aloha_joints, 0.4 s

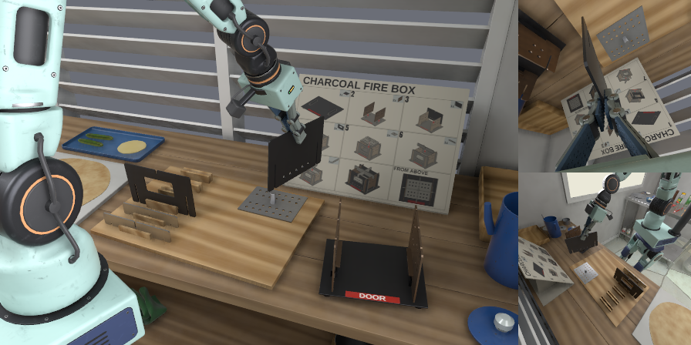R joints -15 15 -14 121 20 14 -19, 568 37 1065, 52 5 -85, -9 100 1, 3. Torso joints 414. Base. Camera -77 -544 1482, 58 63 -51, 72 -69 -4
[-0.270, 0.258, -0.238, 2.110, 0.342, 0.245, -0.340, 0.02, 0.414, 0.000, 0.000, 0.000]

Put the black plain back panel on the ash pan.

[-0.650, 0.318, -0.687, 2.086, 0.220, 0.245, 0.065, 0.00, 0.414, 0.000, 0.000, 0.000]
